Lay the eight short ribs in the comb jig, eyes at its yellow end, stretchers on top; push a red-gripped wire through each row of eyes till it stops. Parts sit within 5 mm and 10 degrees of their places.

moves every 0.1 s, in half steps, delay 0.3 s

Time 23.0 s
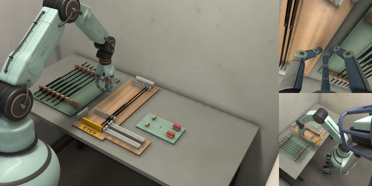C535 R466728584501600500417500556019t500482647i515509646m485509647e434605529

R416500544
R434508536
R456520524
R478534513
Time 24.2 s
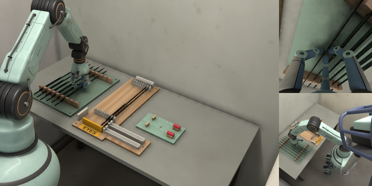C535 R435738601500600500417500556019t500482647i515509646m485509647e419614541

hold
Rt500505500i496497500m505497500
Rt500505500i495498500m505497500
Rt500505500i495498500m505497500
Rt500500499i495497500m506497500
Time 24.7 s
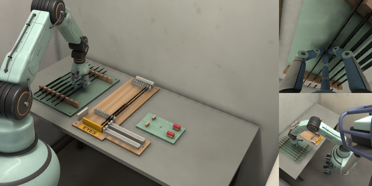C535 R435738601500600501417500556013t500486647i513507647m487507647e419614541

Rt500499499i500500499m506496499
Rt500508497i493495496m508495495
Rt500515493i487492491m512492490
Rt500518491i481489487m518489485
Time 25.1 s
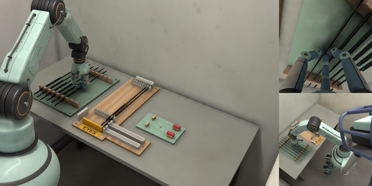C535 R435738601500600501417500556006t500488647i509506648m491506648e419614541

R500498500
R500488500i484489488m517489487
R500474500
R505456498
